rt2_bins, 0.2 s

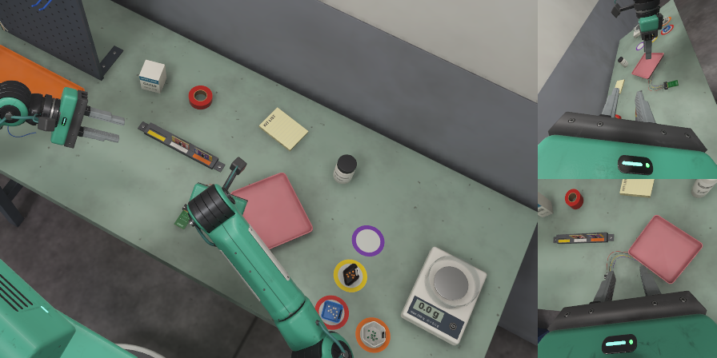R 561 -55 149, 46 14 -88, 17 -98 -7, 45. L 543 195 262, 41 -82 -39, -67 1 -74, 30. Camera 64 -340 1494, 40 15 -91, 48 -88 6

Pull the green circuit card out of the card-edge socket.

0 107 154 111 122 140 114 150 124 124 117 143 114 106 185
